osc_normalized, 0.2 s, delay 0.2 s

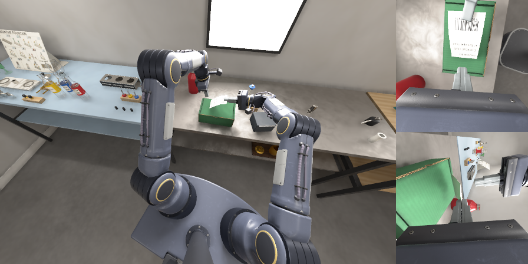R 644 129 168, -3 95 -30, -6 30 95, 0. L 615 245 188, 15 -18 -97, -96 -24 -10, 0. Base. Head 25 57. Camera 38 31 733, 49 23 -84, 43 -90 0

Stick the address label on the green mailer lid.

[0.000, 0.000, 0.000, 0.000, 0.000, 0.000, 1.00, 0.000, 0.000, 0.000, 0.000, 0.000, 0.000, 1.00, 0.000, 0.000, 0.000, 0.000, 0.000]
